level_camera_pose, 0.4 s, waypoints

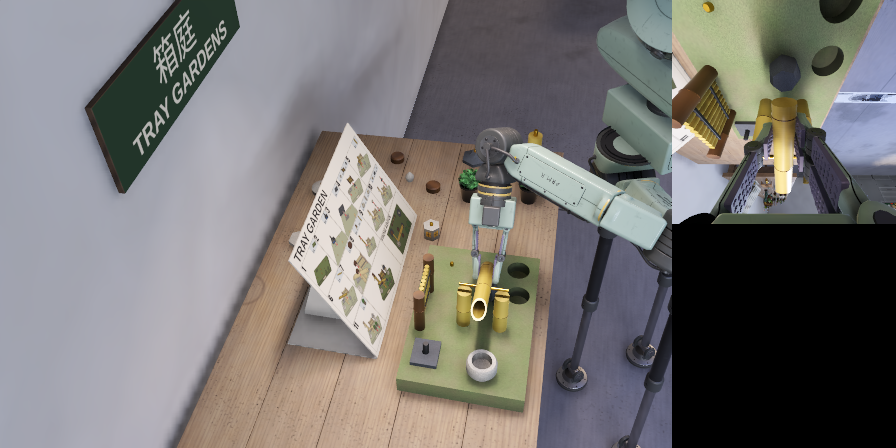R 189 1098 973, -13 84 -52, 97 0 -25, 25. Base. Camera 2091, -7 69 72, 100 10 0
R547774493487584448597500475025 B500500500

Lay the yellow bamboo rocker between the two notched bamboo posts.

R547775493485584447596500473000
